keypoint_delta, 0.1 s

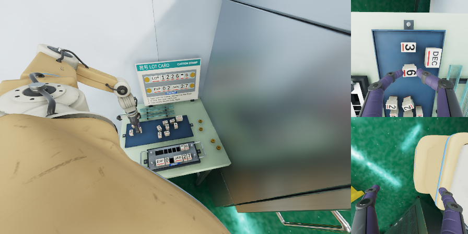R 212 927 -297, 0 100 0, -73 0 68, 126, tips 0 -74 146, 0 74 147. L -230 621 418, 0 100 1, -24 0 97, 27, tips 0 22 146, 0 -21 146. Base. Head 43 50. Camera 1524, 0 77 64, 100 0 0

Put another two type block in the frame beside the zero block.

R500500500500501499500500499t500500500i500500500 L532487484503500485496500514t500487495i500518494 B500500500
